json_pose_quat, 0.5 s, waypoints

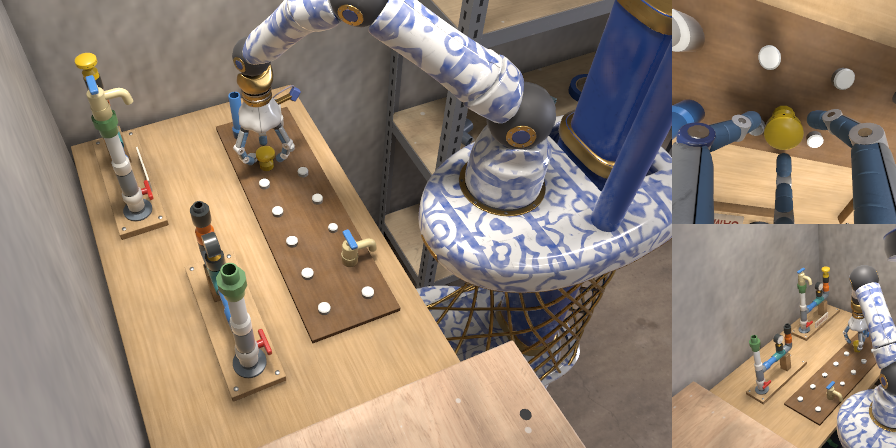R 410 -366 59, 0 1 -100, 27 96 1, 55, tips 0 -36 146, 31 18 147, -31 18 146. Base. Camera 681 648 1091, -25 -58 -78, -91 40 0
{"arm": {"position": [0.410, -0.366, 0.059], "rotation": [0.000, -0.138, -0.990, -0.007], "gripper": 0.055, "thumb": [0.000, -0.036, 0.146], "index": [0.031, 0.018, 0.147], "middle": [-0.031, 0.018, 0.146]}, "base": [0.000, 0.000, 0.000]}

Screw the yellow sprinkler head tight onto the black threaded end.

{"arm": {"position": [0.411, -0.366, 0.057], "rotation": [0.000, -0.138, -0.990, -0.006], "gripper": 0.045, "thumb": [0.000, -0.029, 0.146], "index": [0.026, 0.015, 0.147], "middle": [-0.025, 0.015, 0.146]}}
